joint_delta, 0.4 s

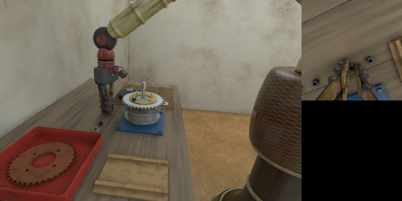R joints -12 62 17 48 0 52 22, 799 167 24, 0 0 -100, -18 -98 0, 13. Torso joints 290. Camera 465 744 356, 23 -89 -40, -96 -28 6

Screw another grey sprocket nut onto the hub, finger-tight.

R499487500508500505498495
